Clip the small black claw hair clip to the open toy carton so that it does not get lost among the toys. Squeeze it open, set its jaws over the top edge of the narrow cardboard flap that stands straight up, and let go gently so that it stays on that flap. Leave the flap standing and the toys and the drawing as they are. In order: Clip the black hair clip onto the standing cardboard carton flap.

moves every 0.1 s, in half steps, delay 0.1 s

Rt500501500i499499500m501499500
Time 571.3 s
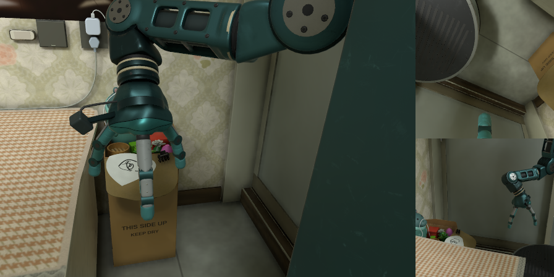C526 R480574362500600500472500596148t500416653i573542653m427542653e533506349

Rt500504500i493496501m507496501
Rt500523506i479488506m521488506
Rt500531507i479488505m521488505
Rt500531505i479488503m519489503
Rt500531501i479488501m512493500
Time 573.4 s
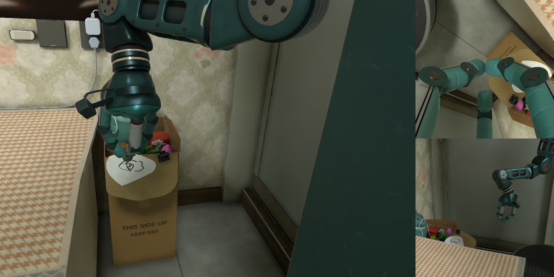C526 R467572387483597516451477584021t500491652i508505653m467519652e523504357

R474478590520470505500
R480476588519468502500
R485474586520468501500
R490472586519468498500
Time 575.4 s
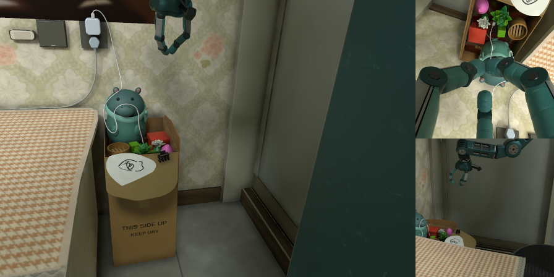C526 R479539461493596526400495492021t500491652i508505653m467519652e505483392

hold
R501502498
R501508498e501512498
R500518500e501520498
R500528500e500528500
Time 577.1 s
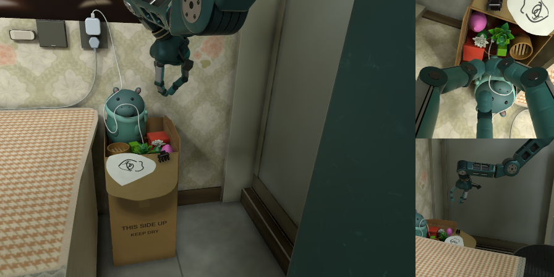C526 R479569461493596526400495493021t500491652i508505653m467519652e505513392

R500540500e500542500
R500542500e500542500
R500542500e500542500
R500542500e500542500
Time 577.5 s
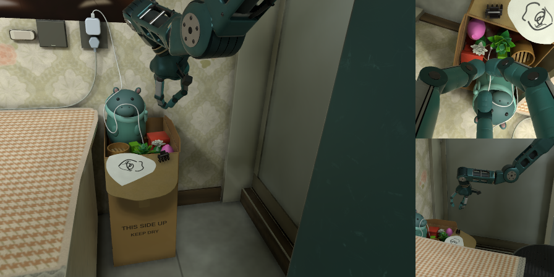C526 R479578461493596526400495493021t500491652i508505653m467519652e505522392

R500542500e500542500
R500542500e500542500
R500542500e500542500
R500540500e500542500
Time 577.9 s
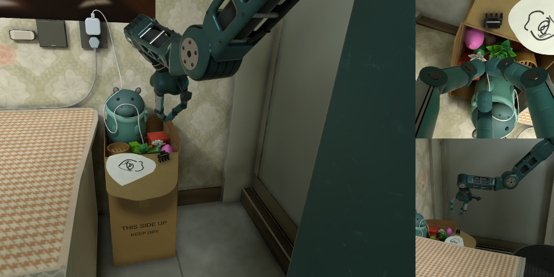C526 R479588461493596526400495493021t500491652i508505653m467519652e505531392

R500540500e500542500
R500540500e500542500
R500542500e500542500
R500540500e500542500
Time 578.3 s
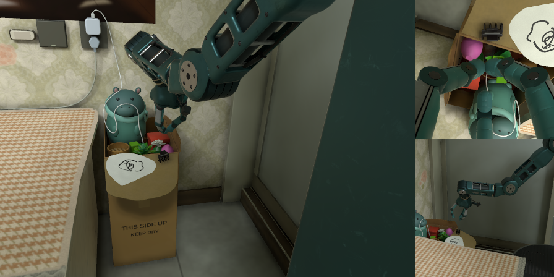C526 R479597461493596526400495493021t500491652i508505653m467519652e505541392

R500534500e500542500
R500526500e500538500
R500516500e500524500
R500508500
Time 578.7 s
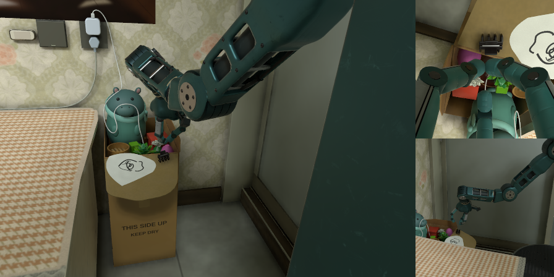C526 R479604461493596526400495493021t500491652i508505653m467519652e505548392

R500502500
hold
hold
R503522490
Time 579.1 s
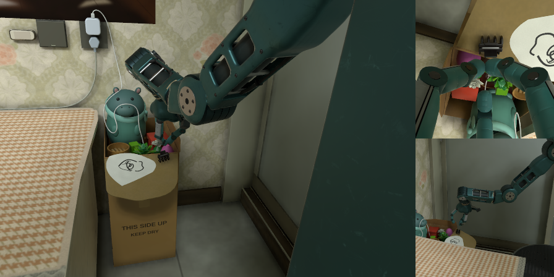C526 R479604461493596526400495493021t500491652i508505653m467519652e505548392

R503540479
R502542481
R501536489
R499528497
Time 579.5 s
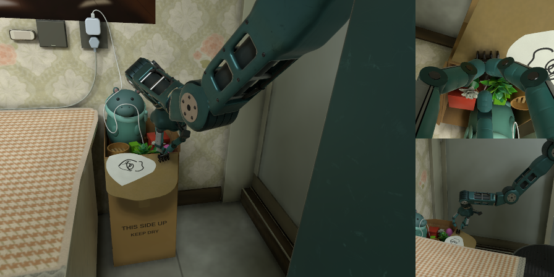C526 R480611458493596526400495493021t500491652i508505653m467519652e506551389

R499522502
R499514506
R500508504
R499504502
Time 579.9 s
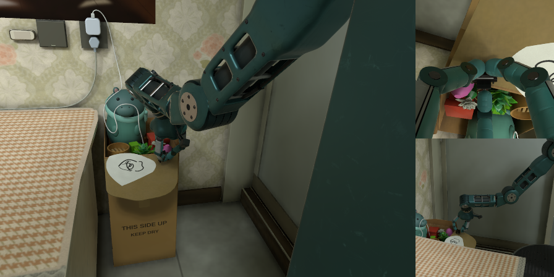C526 R480616458493596526400495493021t500491652i508505653m467519652e506550390

hold
hold
Rm503498501
hold
hold
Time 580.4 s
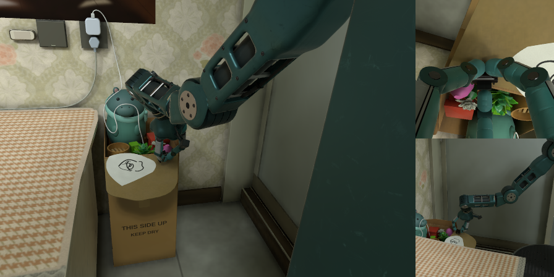C526 R479616458493596526400495493019t500491652i508505653m469518653e506550390

Rm503498501
Rm503498501
Rm503498501
Rm503498501
Rm503498501
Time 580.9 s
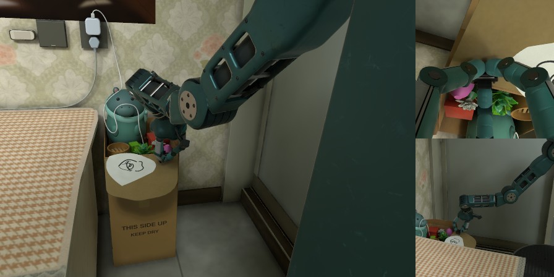C526 R479616458493596526400495493017t500491653i508505653m472516655e506550390

hold
Rm503498501
hold
Rm503498501
R500498500m510494500
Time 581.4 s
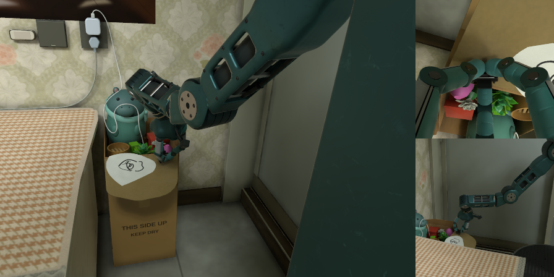C526 R479616458493596526400495493016t500491653i508505653m473516656e506550390

R502486501500498500500m510494500
R504472502500494500500m512493499
R504466506498482499500t500501500i498499499m511494498
R506468512496472498500
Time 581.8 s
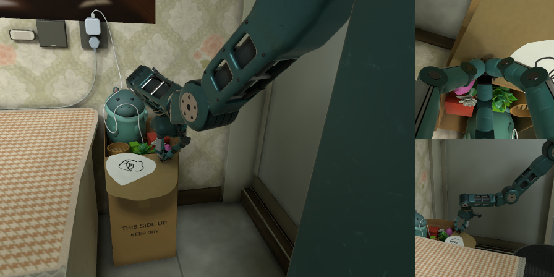C526 R480612458492596525401495489012t500491653i508505653m479512658e507551389

R507470517496468498500i497498498
R509472522497466496500t500502499i496498498
R509476527497466496500i495497498
R510478529496466498500
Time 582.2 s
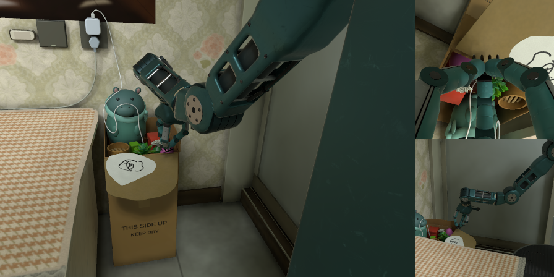C526 R481606462489597520407496464010t500492653i508504653m481511658e509551391

R511480532496466498500
R510482534498466499500
R509484536498466499500
R510486534496466498500t500500499i500500499
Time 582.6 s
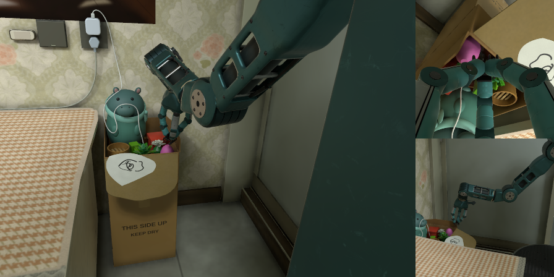C526 R484601469485598514419496441009t500492653i507504653m481511658e512549395

R510488534496466498500
R511490537499468497500
R510492534499468497500t500501501
R508494530496466498500t500502501i498499499
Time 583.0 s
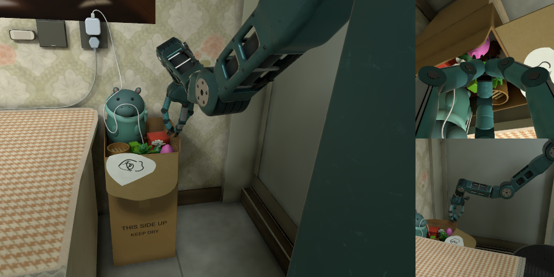C526 R486599477485599508436496423010t500491652i508505652m481511658e513545401

R507496526496466498500
R507498523498466499500
R504500520498466499500
R504500515496468498500
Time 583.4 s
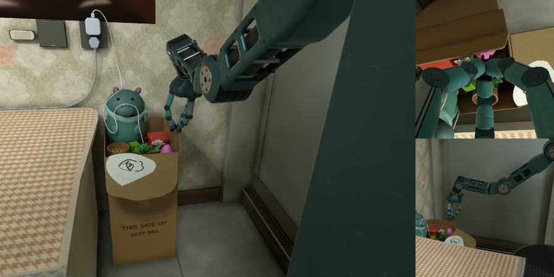C526 R487598483485599501459495409010t500492653i508505652m481511658e515541406

R503500508496474498500
R503502504498480499500
hold
hold
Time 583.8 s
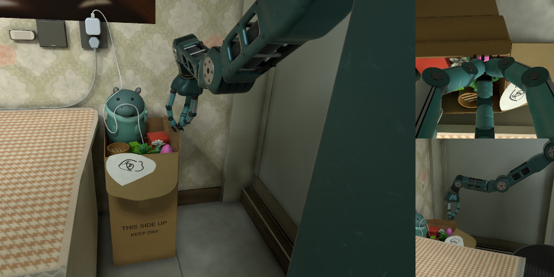C526 R488599484487599496476493403010t500492653i508505652m481511658e516539408

R500500500500500500500
hold
R500500500502500501500
R498508499508500497500
R501516498513502495500
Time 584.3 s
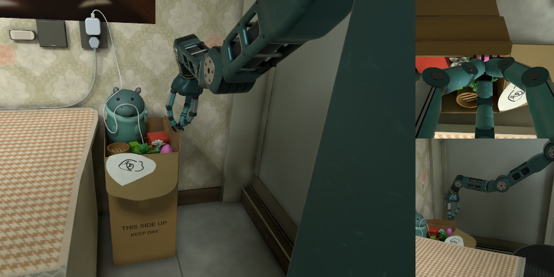C526 R488599484487599498476494403010t500492653i508505652m481511658e516540406

R501520498511502496500
R500520500
R504520502
R507516503
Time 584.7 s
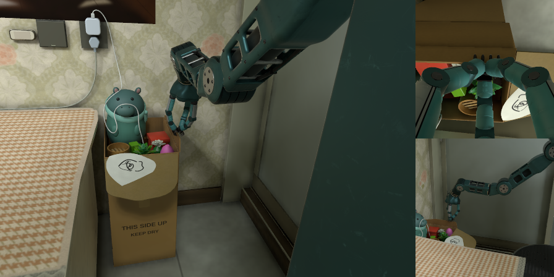C526 R488603484489599503475501403010t500492653i508505652m481511658e516542404

R508510502
R504506500
R503506499
R502504501
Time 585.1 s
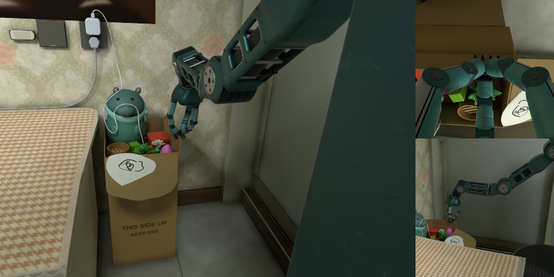C526 R489605485489599504475501403010t500492653i508505652m481511658e516543404

hold
Rt500500498i499499500
Rt500500497i498499500
Rt500500496i497498500m487508501
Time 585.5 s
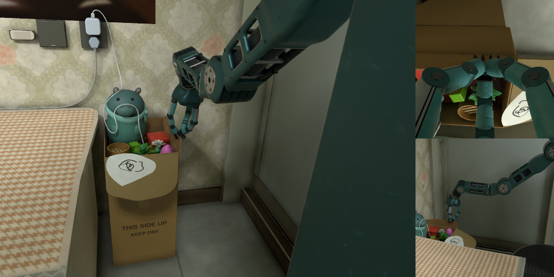C526 R489605485489599504475501403010t500491653i508505653m481511658e516542405

Rm491505499
Rt500501499i496498499m491505498
Rt500501502i498499499m492505498
Ri500500499m490506498
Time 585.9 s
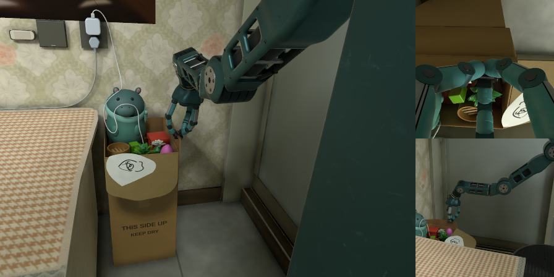C526 R490606485489599504475501403017t500491650i506504653m471517657e516542405

Rm493504499
Ri500500499m497502498
Rm500500498
Rm500500498
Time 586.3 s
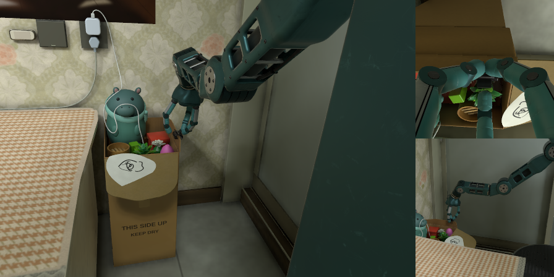C526 R489606485489599504475501403023t500492652i508504653m464521654e516542405

hold
Rm499500499
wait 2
R504498500
R506494501
R506484501
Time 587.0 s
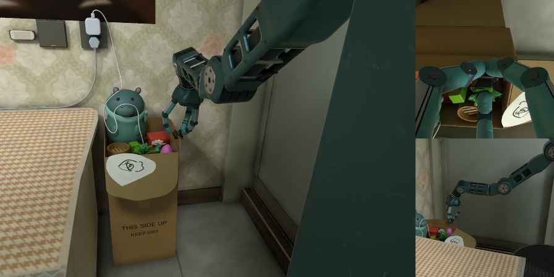C526 R490605485489599504475501403023t500492652i508504653m463521653e517543404

R504472502
R501460498
R498448495
R497436488
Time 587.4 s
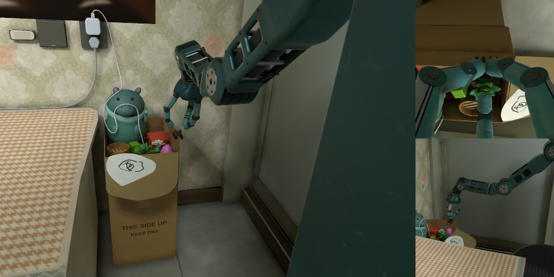C526 R491598485489599504475501403023t500492652i508504653m463521653e517543404

R496432480
R495442478
R494458480
R497478488
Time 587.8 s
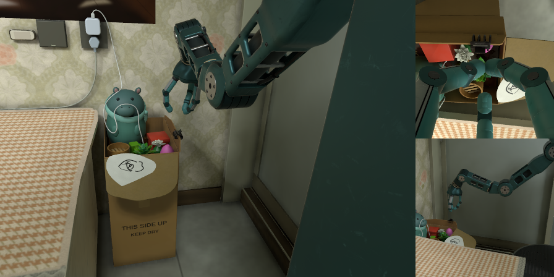C526 R490585480489599504475501403023t500492652i508504653m463521653e516545402

hold
hold
hold
hold
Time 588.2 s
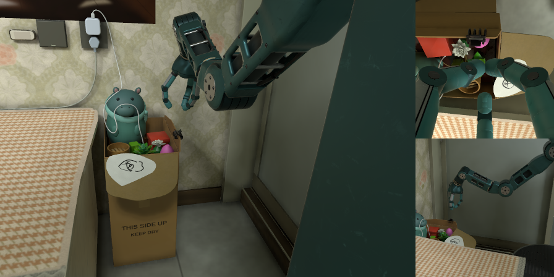C526 R490583479489599504475501403023t500492652i508504653m463521653e516545402

hold
hold
hold
hold
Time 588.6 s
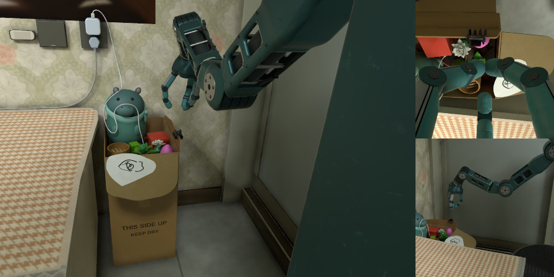C526 R490583479489599504475501403023t500492652i508504653m463521653e516545402

hold
hold
hold
hold
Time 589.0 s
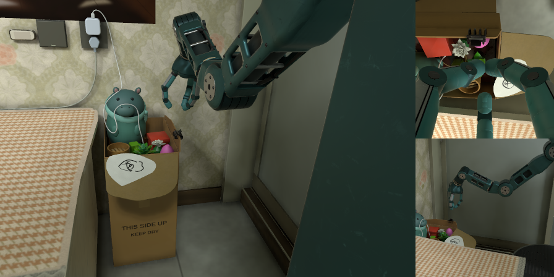C526 R490583479489599504475501403023t500492652i508504653m463521653e516545402

done
